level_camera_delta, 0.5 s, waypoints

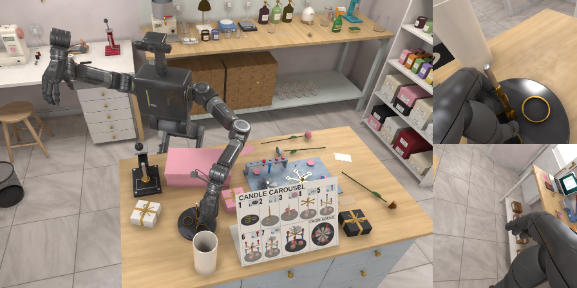R -609 732 1099, 0 100 0, -21 0 -98, 96, tips 15 -12 123, 21 106 124, 4 106 125, -13 107 122, -28 104 102. L -53 1143 788, -37 93 0, -1 0 100, 12, tips 15 -27 124, 15 -65 125, 7 -43 66, -10 -42 58, -22 -41 53. Base. Camera 1186, 1 67 74, 100 -2 0

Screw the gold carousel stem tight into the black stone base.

R500500500 L498500503499413501501t499500501i500499500m500500506r500501507l500501505 B500500500
